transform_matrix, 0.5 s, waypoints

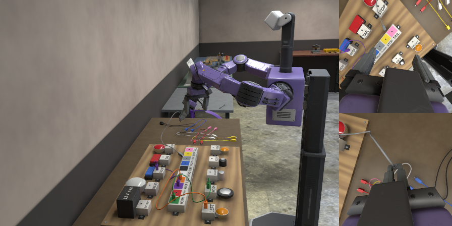R 656 -74 125, 46 34 -82, 59 -80 0, 12. L 466 268 285, 13 -16 -98, -75 -66 1, 94. Base. Camera 39 1781 749, 34 -89 -29, -94 -34 -4
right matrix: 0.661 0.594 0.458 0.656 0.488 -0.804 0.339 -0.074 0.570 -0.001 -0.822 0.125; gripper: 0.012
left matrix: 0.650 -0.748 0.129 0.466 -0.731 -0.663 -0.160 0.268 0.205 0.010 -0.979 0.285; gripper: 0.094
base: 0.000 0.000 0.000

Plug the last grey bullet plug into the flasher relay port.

right matrix: 0.529 0.616 0.583 0.661 0.409 -0.788 0.461 0.001 0.744 -0.006 -0.668 0.279; gripper: 0.000
left matrix: 0.650 -0.749 0.129 0.465 -0.731 -0.663 -0.159 0.267 0.205 0.009 -0.979 0.285
